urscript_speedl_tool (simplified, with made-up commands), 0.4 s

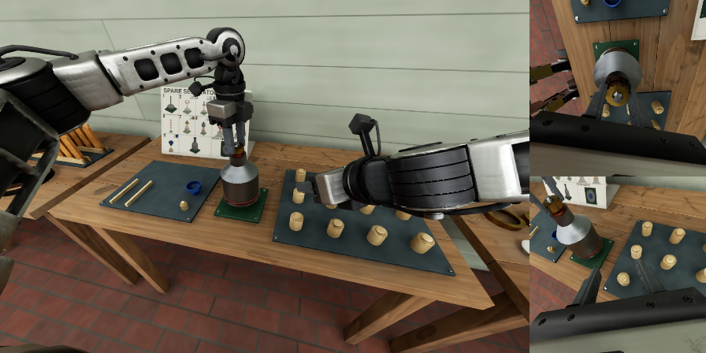R 108 253 289, -29 65 70, 92 0 38, 57. L -76 231 415, 0 100 1, 49 0 87, 35. Camera 444, 0 63 78, 100 0 0

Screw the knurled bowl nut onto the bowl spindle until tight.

right: speedl(in_tool([0.000, 0.000, 0.000, 0.00, 0.00, 0.00]), a=5)
right: rq_move(122)
left: speedl(in_tool([-0.001, 0.001, 0.001, 0.01, 0.01, 2.08]), a=5)
left: rq_move(255)
